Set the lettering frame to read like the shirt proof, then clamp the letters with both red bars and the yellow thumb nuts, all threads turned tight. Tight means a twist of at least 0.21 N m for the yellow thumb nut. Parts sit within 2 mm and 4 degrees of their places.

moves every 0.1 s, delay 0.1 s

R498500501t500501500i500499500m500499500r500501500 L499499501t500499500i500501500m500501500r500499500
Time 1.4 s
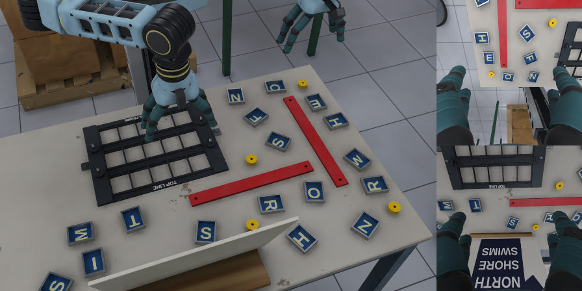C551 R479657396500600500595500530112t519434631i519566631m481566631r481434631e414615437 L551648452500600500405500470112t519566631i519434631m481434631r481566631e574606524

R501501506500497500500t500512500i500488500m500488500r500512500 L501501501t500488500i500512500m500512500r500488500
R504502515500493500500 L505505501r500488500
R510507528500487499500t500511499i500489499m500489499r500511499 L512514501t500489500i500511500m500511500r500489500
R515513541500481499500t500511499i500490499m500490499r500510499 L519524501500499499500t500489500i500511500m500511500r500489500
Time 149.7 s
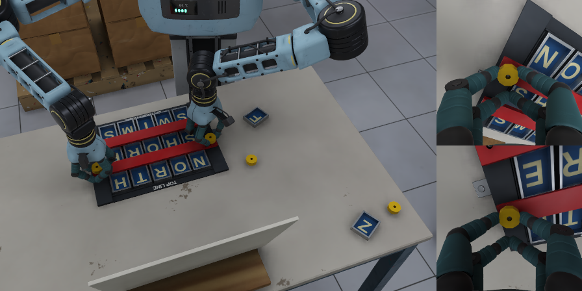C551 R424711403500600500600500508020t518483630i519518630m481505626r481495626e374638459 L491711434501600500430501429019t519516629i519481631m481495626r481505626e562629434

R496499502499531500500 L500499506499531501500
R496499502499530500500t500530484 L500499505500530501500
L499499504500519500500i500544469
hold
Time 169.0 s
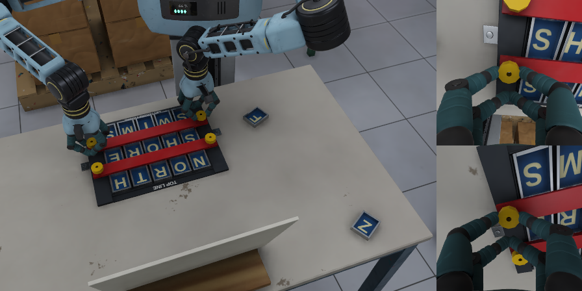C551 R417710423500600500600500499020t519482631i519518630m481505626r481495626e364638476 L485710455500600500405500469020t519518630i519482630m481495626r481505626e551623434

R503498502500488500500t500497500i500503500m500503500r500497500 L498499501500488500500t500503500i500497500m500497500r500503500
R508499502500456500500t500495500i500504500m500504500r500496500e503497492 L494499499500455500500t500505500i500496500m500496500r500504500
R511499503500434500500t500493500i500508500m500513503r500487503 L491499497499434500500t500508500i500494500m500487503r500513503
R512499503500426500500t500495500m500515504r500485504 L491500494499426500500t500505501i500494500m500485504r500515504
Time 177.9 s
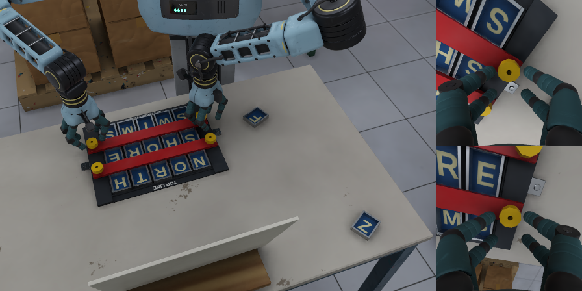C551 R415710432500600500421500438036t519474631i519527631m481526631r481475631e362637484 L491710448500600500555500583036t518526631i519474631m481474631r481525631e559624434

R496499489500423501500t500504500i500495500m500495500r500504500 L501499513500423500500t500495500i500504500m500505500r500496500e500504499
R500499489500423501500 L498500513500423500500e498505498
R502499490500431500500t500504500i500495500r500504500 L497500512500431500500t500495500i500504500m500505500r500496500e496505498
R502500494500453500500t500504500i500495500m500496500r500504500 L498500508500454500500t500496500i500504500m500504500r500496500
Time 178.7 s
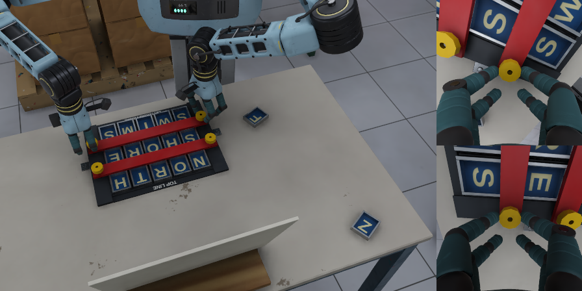C551 R413710426500600500539500408024t519481630i519521631m481514629r481485629e363637481 L491710454500600500434500575025t518521631i519480631m481482630r481519630e558626434

Rt500520492i500468484m500484491r500516491 Lt501483493i500523490m500515493r500484493
R500499504500518500500t499527487i500457473m500474483r500526483 L502499497499518500500t500475488i500534480m500520487r500479487
R499499507500542500500t499529485i500455470m500472480r500527480 L504499493499542500500t500471484i500540473m500525481r500474481
R499499511500563500500r500528480 L504499490500563501500t500469484i500542472m500527480r500472480e507494502
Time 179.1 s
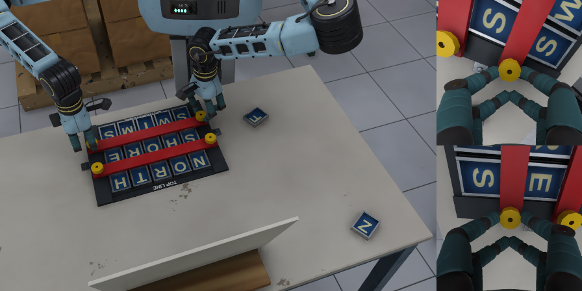C551 R413710426500600500536500407021t519483630i519520631m481505625r481495625e363637481 L491711454501600500436500577021t518519630i519482630m481495625r481506626e558626434

R500499512500573500500t500528485m500472479 L502499488500573501500m500527480e505493502
R502499513500576500500 L499498487500576500500e502494501
R504499512500577500500r500528479 L497498488500577500500e499495501
R507499511500577500500e500498500 L494499490500577500500e497497500
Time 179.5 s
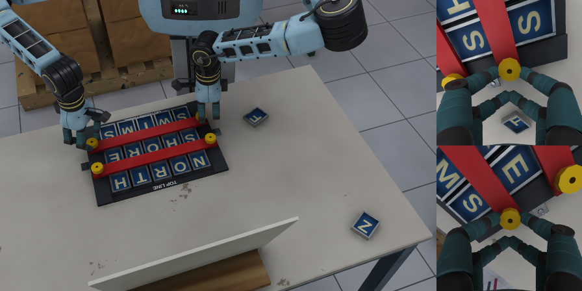C551 R414710429500600500460500408020t518483629i519520631m481505626r481495626e362637483 L492711450500600500508500600020t518518630i519482630m481496625r481505626e560624435

R509498510500577500500 L492499492500577501500e494498500
R510498508500577499500 L490499494500577500500
R511499506500577499500 L488498497500577500500
R512499504500577499500 L488498500500577500500
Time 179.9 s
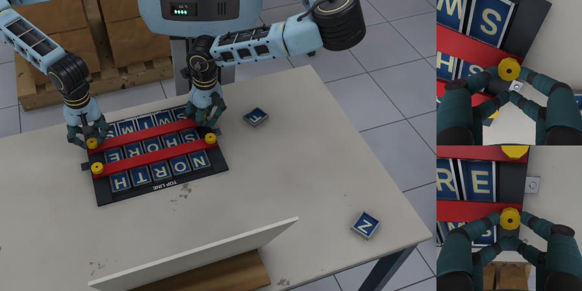C551 R416710431500600500404500473020t519483629i519519630m481505626r481495626e362637483 L490711446500600500582500557019t518517630i519482630m481496625r481505626e558623434

R512498502500577500500 L488499503501577500500e489501498
R511498499500577500500 L489499506501578500500e489501498
R511498497500577500500 L490498509500578500500i500542471e487498499
R509498495500577499500 L492498511500578500500
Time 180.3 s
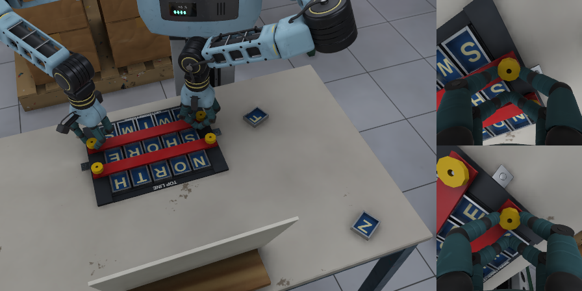C551 R420710431500600500419500558020t519482630i519519630m481505626r481495626e363637480 L485711446500600500596500471020t518517630i519482630m481496625r481505626e554624434

R508498493500577499500 L495499513500577500500
R505498492500577500500e503498489 L498499514500577500500
R503498491500577500500 L501499515500577500500
R500498491500577500500 L504499514500578499500e495497500
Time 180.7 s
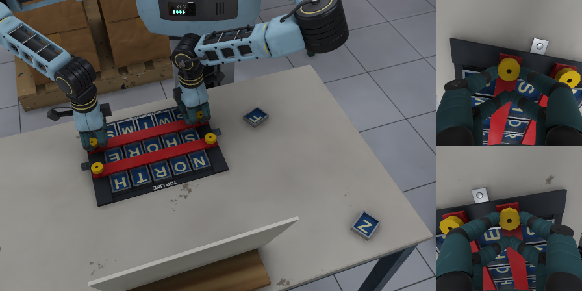C551 R421710428500600500494500600020t519482630i519518630m481505626r481495626e364638476 L482711449500600500538500407020t518517630i519482630m481496625r481505626e551624433

R498498492500577500500 L507499514500578499500e497497500
R496498493500577500500 L509499512500577499500e498494501
R494498494500577500500 L512499510500577499500
R492498496500578500500 L514499507500577500500
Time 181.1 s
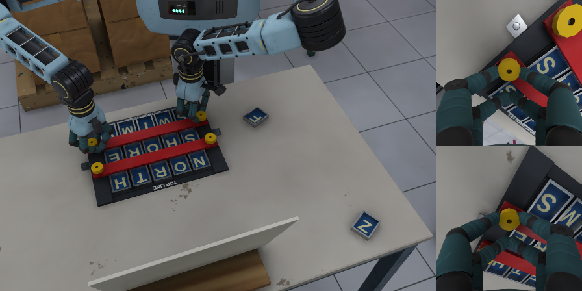C551 R420710425500600500574500567020t519482630i519518630m481505626r481495626e365637474 L482711454500600500451500413020t518518630i519482630m481496625r481505626e549623433

R491498497500577500500t500526487i500460475m500474482r500526482 L515498505500576500500t501473487i500540474m500525482r500475482
R493498499500560500500t500513495i500480491m500487493r500512493 L513498502500561500500t500487495i500520491m500512493r500488493
R496498499500537500500t500499500i500501500m500501500r500499500 L509499500499538500500t500501500i500499500m500499500r500501500
R501499499500499500500t500497500i500502500m500502500r500498500e500497499 L502499498499500499500t500502499i500497500m500498500r500502500e497495500
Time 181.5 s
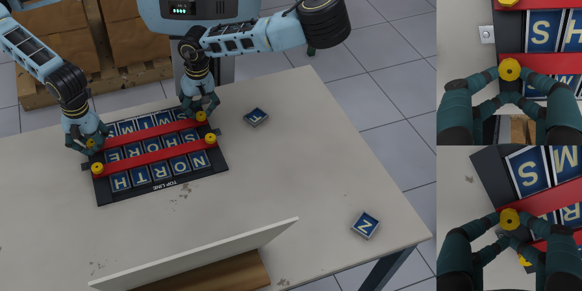C551 R417710424500600500599500487020t519482630i519519631m481505626r481495626e364638476 L486711456500600501402500480021t518519630i519482630m481495625r481505626e552623434

R507499499500464501500t500496500i500504500m500504500r500496500e502496494 L496499497499464499500t500503499i500495500m500496500r500504500
R511499501500438501500t500494500i500506500m500512502r500488502 L492499495500439500500t500505500i500493500m500488502r500511502
R512499503500427500500t500493501i500505500m500514504r500486504 L491500494500428500500t501505501i500494501m500486504r500514504
R512499507500424500500t500497501i500503500m500514504r500487504 L492500492499424500500t501503501i500497501m500486504r500513504
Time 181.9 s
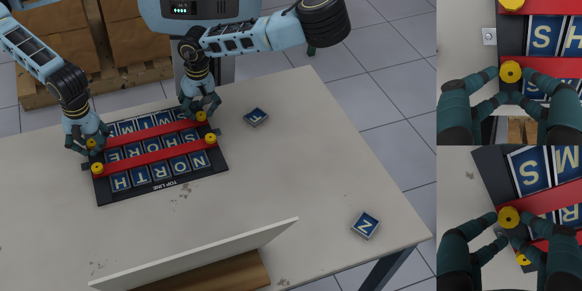C551 R418710423500600500599500510030t519477630i519523631m481510627r481489627e365637475 L485710455501600500409501458030t518524630i519477630m481490626r481511627e551622434

R510499509500424500500r500491502 L494499492499423500500t501500501m500490503r500509503e498504499
R508499511499424500500m500506501r500494501 L497499490499423500500r500506501e500501500
R506500512500423500500t500501500 L499500490500424500500m500496501e502500500
R504499513500423500500 L502500489500424500500e505501500
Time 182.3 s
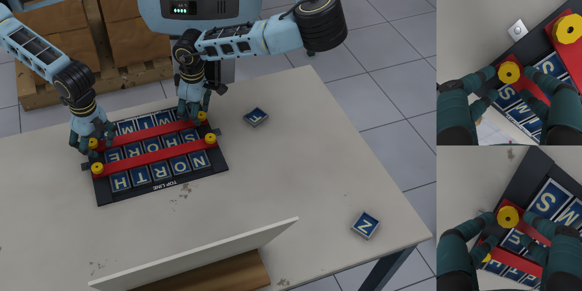C551 R421710425500600500555500584036t519473631i519526631m481524631r481476630e365638474 L483710452500600500475500403036t519526631i519474631m481476630r481524631e550624433

R502499513500423500500 L504500489500424500500e508501500
R499499512500424500500m500501500 L507500490499423500500r500501501e510501500
R496499512500424500500 L509499492499423500500e510500501
R493499511500424500500 L511499495499424500500e512500501
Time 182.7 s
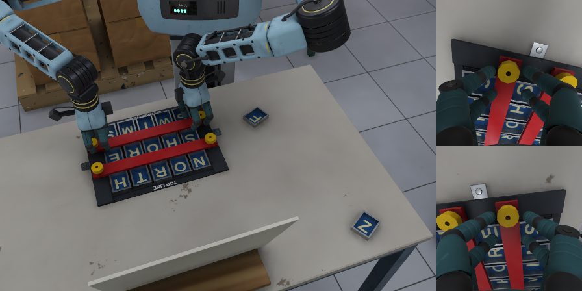C551 R422710429500600500468500595036t519474631i519526631m481525631r481475631e364637476 L483711448500600500560500420036t519526631i519474631m481474631r481526631e552624433

R491500509500424500500 L512500497500424500500e511498502
R490500506499423500500 L513500499500424500500
R489500504499423500500 L513500502500423500500
R489499501500423500500 L512499504499423500500
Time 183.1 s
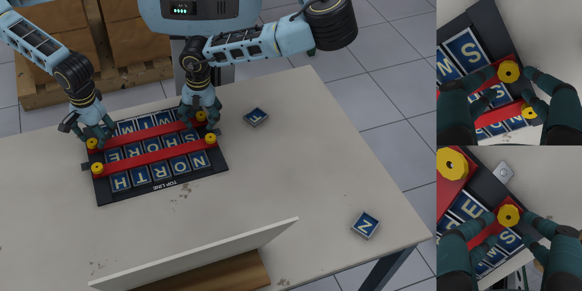C551 R419710432500600500406500534036t519474631i519526631m481526631r481475631e363637481 L487711446500600500600500498036t519526631i519474631m481474631r481526631e555624434

R489499499500424501500e498498505 L511499507499424500500e511500501
R490499496500424501500e500496503 L510499509500424500500e506500502
R491499493500424500500 L508500511500424500500e504500501
R493499491500423500500 L505500512500423500500e503502500
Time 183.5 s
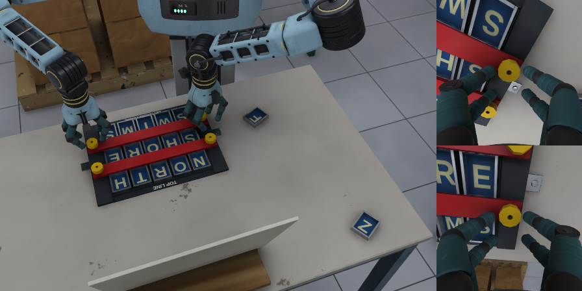C551 R415710432500600500415500448036t519474631i519526631m481526631r481475631e362637484 L491710448500600500564500577036t519526631i519474631m481474631r481526631e559624434

R496499490500423500500t500502500i500498500m500498500r500501500 L503500513500423500500t500497500i500503500m500502501r500497500e500504500
R498500489500423500500t500505500i500495500m500496500r500504500 L500500513500423500500t500494500i500505500m500504501r500494500
R501500489499424500500m500496500 L497500513499424500500i500505500m500505500
R502499492499442500500t500505500i500495500m500496500r500504500 L497499510499442500500t500496500i500505500m500506500r500495500
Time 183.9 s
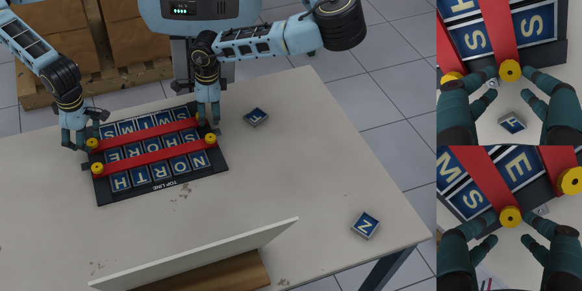C551 R413710428500600500488500401032t519476631i519524631m481524631r481476631e362637483 L492711452500600500480500598031t519523631i519476631m481476631r481524631e559625434

R502499496499466500500i500496500m500496500r500504500 L498500506500466500500t500496498i500506498m500507498r500494498
Rt500504499i500493498m500494499r500506499 Lt500490496i500514495m500514495r500486495
R501499501500496501500t500511496i500481493m500483494r500517494 Lt500489496i500515494m500514494r500485494
R501499501t500516493i500473488m500476489r500524489 Lt500489496i500515494m500512495r500487495
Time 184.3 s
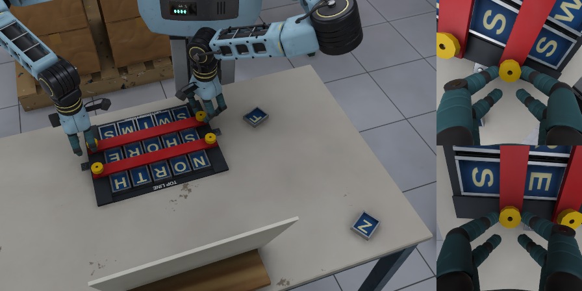C551 R413710426501600500539499408025t519480631i519521631m481519631r481481630e363637481 L491711454501600500434500575023t519520631i519481630m481484630r481516630e558627434

Rm500481491r500518491 Li500514495m500506498r500494498
Rt500515495i500475490m500490496r500509496 Lt500491497i500512496m500501500r500499500
Rt500511497i500479493m500496499r500504499 Lt500492497i500511496m500499500r500501500
Rt500509497i500482494m500499500r500501500 Lt500493498i500510497m500498501r500502501
Rt500507498i500485495m500501501r500499501 Li500509497m500498501
Rt500505499i500489497m500504502r500496502 Li500510497
Rt500504500i500492498m500506503r500494503 Lm500499500r500501500
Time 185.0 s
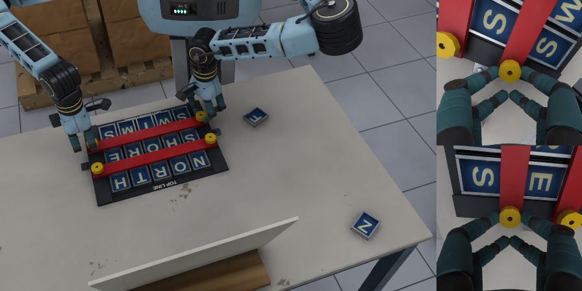C551 R413710426500600500539500408022t519482630i519520631m481507627r481493627e363637481 L491711454500600500434500575022t519520630i519481630m481491627r481508627e558627434

Rt500503499i500493498m500507502r500493502 Li500509497
Rt500502499i500494498m500506502r500493502
R501499501i500495498m500505501
Rt500502500i500495499 Lt500492497i500511496m500501499r500499499
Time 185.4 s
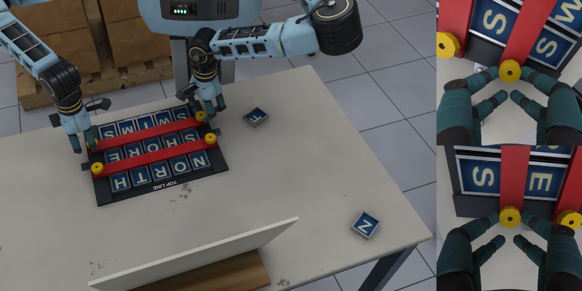C551 R413710426500600500539500408024t519481631i519521631m481514630r481485629e363637481 L491711454500600500434500575023t519520630i519481630m481491627r481509627e558627434

R501499503500508500500t500507498i500486496m500494498r500507498 L502499500499507500500t500486495i500519492m500509496r500491496
R500499506500530500500t500518493i500471488m500478490r500522490 L503499496499529500500t500477489i500532482m500522487r500479487e501495501
R500499510500553500500t500528486i500458475m500465478r500534478 L505499493500552500500t500471484i500540473m500527480r500473480e505493501
R501499513500568500500t500530483i500455469m500469477r500531477 L504499490500568500500m500526481e506493501
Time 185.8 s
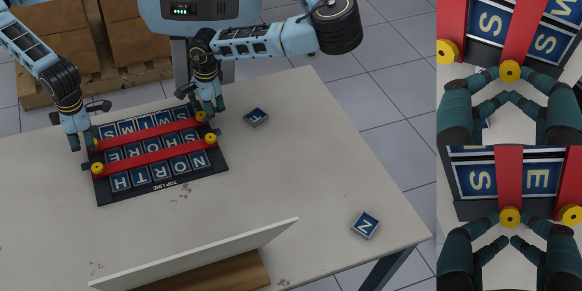C551 R413710427500600500522500402021t519482630i519519631m481506626r481494626e363637481 L491711453501600500448500585020t519519630i519482630m481495625r481505625e558626434

R503499513500574500500t500531483i500454468m500471478r500529479 L503499489500574500500t500470484i500542472m500527480r500473480e504494501
R506499513500576499500t500530483 L500498488500576501500e500495502
R508498511500576499500r500528479 L497498489500576500500t500470485e500496500
R509498510500576500500 L495498490500576500500e495497500
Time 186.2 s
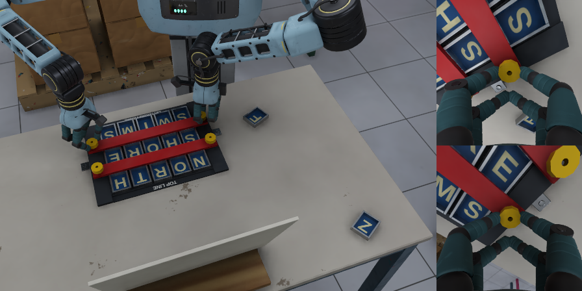C551 R414710431500600500440500420020t518484630i519519631m481505626r481495626e362637484 L492711449500600500531500595020t519518629i519482630m481495625r481505625e559624434

R511498508500576500500 L493498492500576500500e494499499
R512499505500576500500 L491499494501576500500e491498499
R512498503500576499500 L490499497501576500500
R512498501500576499500 L489499500500576500500
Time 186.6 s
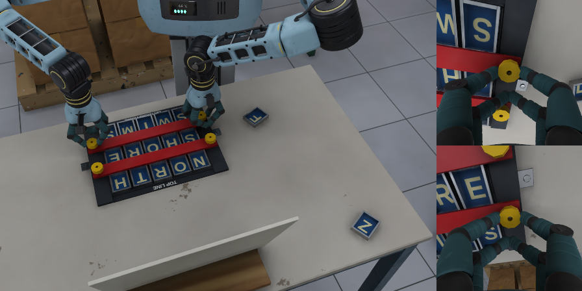C551 R417710432500600500400500496020t519483630i519519631m481505626r481495626e362637483 L489711446501600500593500536020t519518630i519482630m481495625r481505625e557624434

R512498498500576499500 L489499503500576500500
R511498496500576500500e504498484 L490498505500577500500e490502498
R509498494500577500500e505497485 L491498508500577500500e488499499
R507498493500577500500 L493499510500577500500e490498499
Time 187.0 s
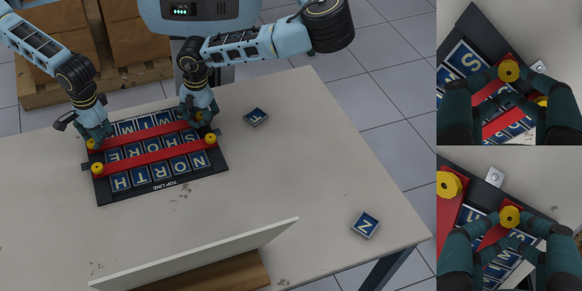C551 R421710430500600500434500575020t519483630i519519631m481505626r481495626e363638479 L485711447500600500586500450020t519517630i519481630m481495625r481505625e553624434

R505498492500577500500 L495499512500576500500e492500499
R502498491500576500500 L498499513500576500500e492500500
R500498491500576500500 L500499513500576500500t500472485i500543470e495499500
R497498491500576500500 L503499513500576500500e498499500
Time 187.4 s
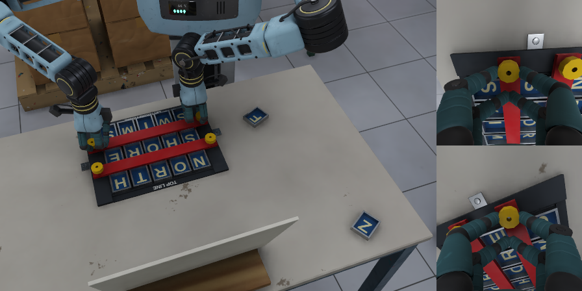C551 R422710427500600500517500599020t518482630i519518631m481505626r481495626e365637475 L482711450500600500515500401020t519517630i519481630m481495625r481505625e550624433

R495498492500577500500 L506498513500576499500e500497500
R493498494500577500500 L509498512500576499500e500496501
R491498496500577500500 L511499510500577500500e504496501
R490498499500576501500 L513499508500576500500e507495501
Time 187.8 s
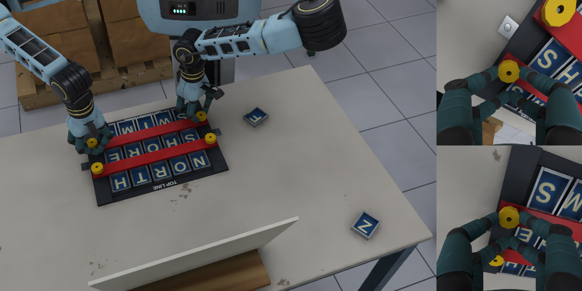C551 R419711424501600500588499548020t518482630i519518631m481505626r481495626e365637474 L483711454500600500433500426020t519517630i519481630m481495625r481505625e549623433

R491498500500569501500t500521490i500468482m500480487r500520487 L513498505500569500500t500480492i500531484m500518489r500481489e508495501
R494498501500549501500t500505498i500492497m500495497r500505497 L510498503499549500500t500495499i500508498m500505498r500495498
R498498502500520500500t500498500i500501500m500501500r500498500 L506499501499520500500t500501500i500498500m500499500r500501500
R504498501500483500500t500497500i500503500m500503500r500497500 L499499499499482500500t500503500i500496500m500497500r500503500
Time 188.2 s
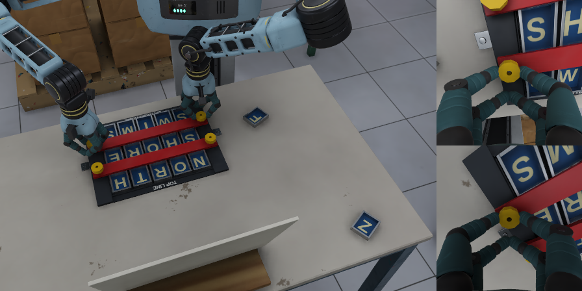C551 R416710423500600500598500478022t518481630i519519631m481506626r481494626e364637476 L486711456500600500401500490022t519519631i519481631m481494626r481506626e551622434

R509499501500453500500t500494500i500506500m500509501r500491501 L495499498500452500500t500505499i500494500m500491501r500509501
R511499502500435500500t501492500i500507500m500514503r500486503 L492499496500435500500t500506500i500493500m500487503r500513503e494505499
R512499504500429500500i500505500m500514504r500486504 L492500494500429500500t500506500i500497500m500486504r500514504e495504499
R511499506500428500500t501499501i500502500m500511503r500489503 L493500492499428500500t500502500i500499500m500489503r500511503e496502499
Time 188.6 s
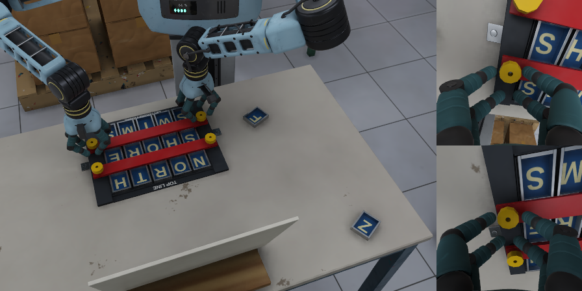C551 R419710424500600500596500529036t518474630i519525631m481516628r481484628e365637475 L485711455500600500418500442035t519525630i519475631m481484628r481516628e551623434

R509499509500427501500m500507502r500493502 L495500492499427500500m500493502r500507502e496501500
R508499510500427500500 L497500491500427500500t500499500m500495501r500505501e499501500
R506500512500427500500r500497501 L500500490500427500500t500499501m500497501r500503501
R503500512500428500500 L502499489500427500500
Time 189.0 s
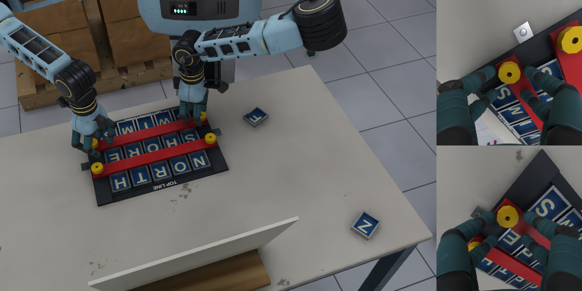C551 R422710426500600500541500591037t519474631i519527631m481524631r481476631e365637474 L483711451500600500490500400036t519526630i519474631m481475630r481525631e549624433

R501500513499428500500m500501500 L505499490499428500500
R498499512500428500500 L507499491499428500500e507499501
R496499511500427500500m500501500e496497509 L508500493499428500500
R494499510500427500500e496496510 L510500495500427500500
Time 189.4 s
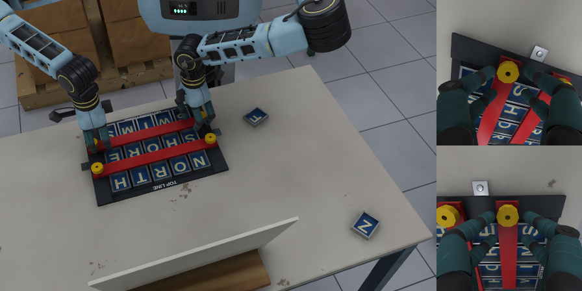C551 R422710430500600500459500591036t519474631i519527631m481525631r481474631e364638477 L484711448501600500568500427036t519526631i519474631m481474631r481526631e552624433

R492499509500427500500 L511500496500427500500
R491499507500427500500 L512499498499427500500
R490499504500427500500 L512499501499428500500
R490499501499427500500 L512499504499428500500e510499502
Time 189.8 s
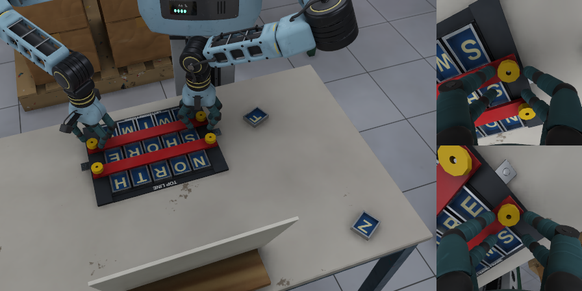C551 R419710432500600500404500528036t519474631i519527631m481526631r481474631e363637481 L487711446501600500600499504036t519526631i519474631m481474631r481526631e555624434

R489500499499428500500 L511500507500428501500
R490500497499428500500 L510500509500427500500
R491499495500428501500 L508500510500427500500
R493499493500427501500e501497497 L506500511500427500500e505502500
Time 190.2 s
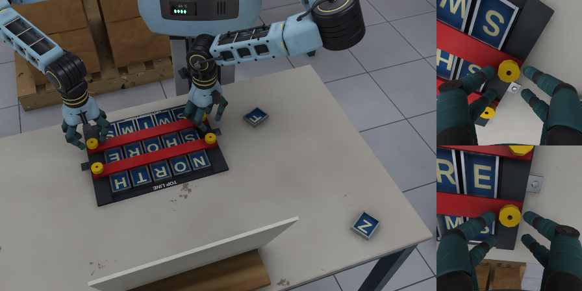C551 R415710432501600500415500447036t519474631i519527631m481526631r481474631e362637484 L491711448500600500563500578036t519526631i519474631m481474631r481526631e559624434

R494499491500427501500e501496495 L504500511499427500500e500501500
R497499490500427500500 L502500512500427500500e500502499
R499499490500427500500t500506500i500494500m500495500r500505500 L499500512500428500500t500494500i500504500m500505500r500495500e496504499
R502499490500427500500 L496499512500428500500
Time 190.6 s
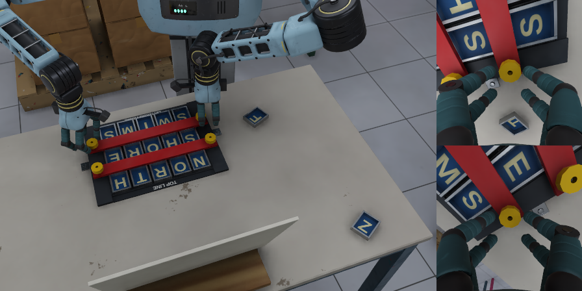C551 R413710429500600500485500401036t519474631i519526631m481526631r481474631e362636483 L492711451500600500482500598035t519526631i519474631m481474631r481526631e559625434

R503500491499434500500t500506500i500494500m500495500r500506500 L495500511499435500500t500494500i500504500r500495500
R503499494499456500500t500502499i500497499m500499499r500502499 L497499507499455500500t500500499i500504500m500504500r500496500
R502499498500478500500t500506498i500490497m500491497r500510497 Lt500498499i500500501m500501500r500499500
Rt500510496i500483493m500484494r500516494 Lt500493498i500507498m500508498r500492498
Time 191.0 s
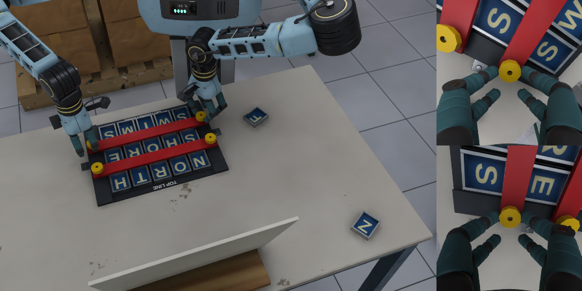C551 R413710425500600500551500414025t519480631i519522631m481521631r481480631e363636480 L490711454501600500424501566026t519521631i519479631m481480631r481520631e558627434

Rt500513495i500478491m500480492r500520492 Lt500486496i500516494m500517494r500483494
Ri500480492m500487495r500512495 Lt500482493i500524490m500523490r500476489
R501499501500501500500t500510496i500482493m500496498r500504498 Lt500484494i500520492m500516493r500484493
R500499504500517500500t499518491i500469484m500485492r500515491 L503500498500517500500t500476489i500532483m500519488r500481488
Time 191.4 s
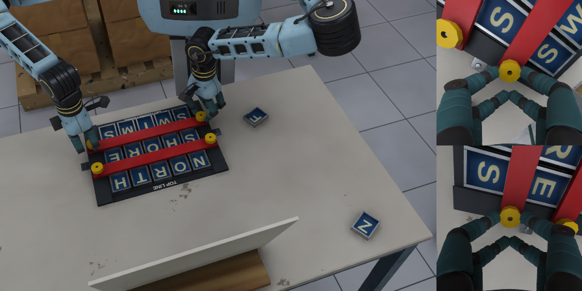C551 R413710425500600500553500415021t519483630i519520631m481507626r481494626e363636480 L490711455501600500423500563021t519519631i519482630m481494626r481506626e558627434

R499499507500540500500t499527485i500458472m500474482r500526481 L505499495500540500500t500470484i500540474m500526481r500474481
R499499511500559500500t500527485i500458472 L506499492500560500500t500470483i500540473m500526480r500474480e505493502
R500498512500569500500t501529485i500456470m500473480r500527480 L506499490500569500500t500468483i500542472m500528479r500472479e505492502
R502498512500571500500t501528485 L504499489500572500500e503492502
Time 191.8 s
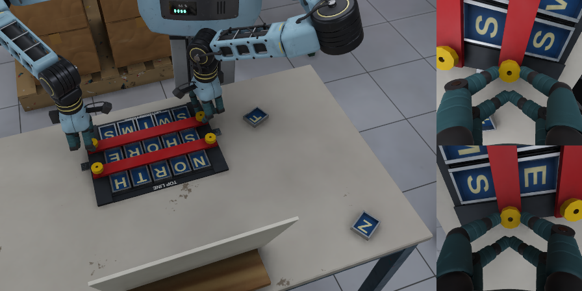C551 R413711427500600500510500400020t518484629i519520630m481505625r481495625e362637481 L491711453501600500458500591020t519518630i519482630m481495626r481505626e559626434

R504498512500572500500 L502499489500573500500t500469483e502494501
R507498511500572500500 L499499489501573500500e501496500
R508498510500573500500 L496499490501572500500e499497499
R510498508500573500500 L494499491500572500500e496498499
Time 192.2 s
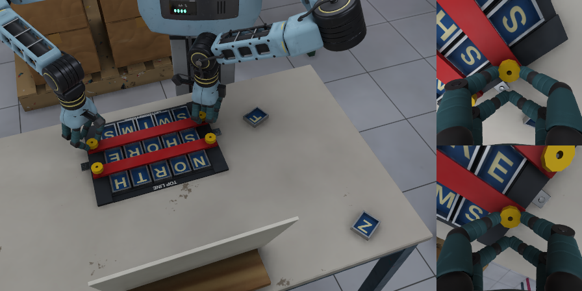C551 R414711431500600500432500426020t519484629i519520630m481505625r481495625e362637484 L491711449501600500541500591020t519518630i519482630m481495626r481504626e559624434

R511498506500572499500 L492499493500572501500e494500499
R511498504500572499500 L491499495500572500500e491499499
R512498502500572499500 L490499498500572500500e489499499
R512498500500573500500 L490499500500573500500e488499499
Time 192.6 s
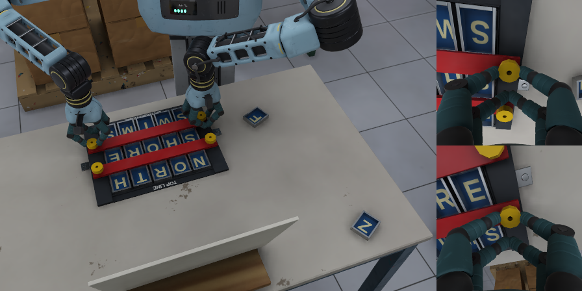C551 R418711432500600500400500502020t519483629i519519630m481505625r481495625e362637482 L488711446500600500595500530020t519518630i519482630m481495626r481504626e557624434

R511498498500573500500 L490499503500573500500
R510498496500573500500 L491499505500572500500
R508498494500572499500 L492499508500572500500
R506498493500572500500e504498488 L493499510500572500500e490501499
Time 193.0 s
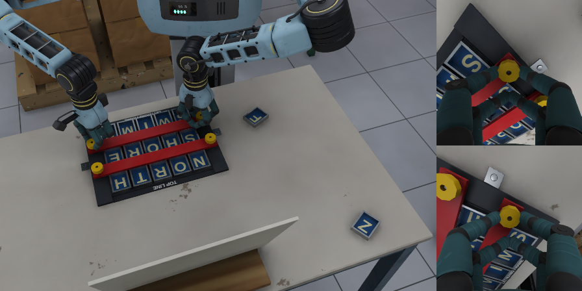C551 R421711430500600500436500576020t519483630i519519630m481505625r481495625e363637478 L485711447500600500586500448020t519517630i519481630m481495626r481504626e553624434

R505498492500573500500e505497490 L495499511500573500500e489499500
R502498492500573500500 L498499512500573500500e492498500
R500499491500573500500 L500499513500573500500e494499500
R498498492500573500500 L503499513500572500500e497499500
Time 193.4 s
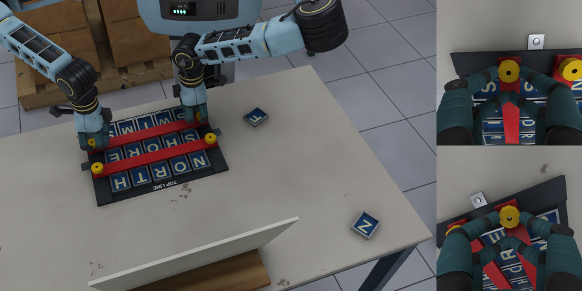C551 R422711427500600500515500599020t519482630i519518630m481505625r481495625e365637475 L482711450500600500517500402020t519517630i519481630m481495626r481504626e550624433

R496498493500573500500 L505499513500572500500e499498500
R494498494500573500500 L508499511499572500500i500543470e499497501
R492498496500573500500 L510499510499573500500
R491498498500573500500 L512499508499573500500
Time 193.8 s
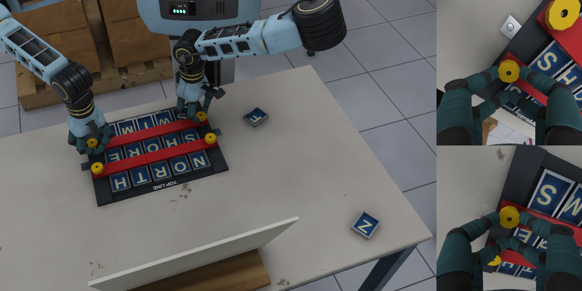C551 R420711424501600500584500554020t519482630i519518630m481505625r481495625e365637474 L483711454500600500438500421020t519517630i519481630m481495626r481504626e549623433

R491499500501573500500 L513499506500573500500
R492499502501565500500 L512499504500565500500
R493498502500553500500 L511499502500553500500e504495502
R496498502500536500500 L508499501499535500500
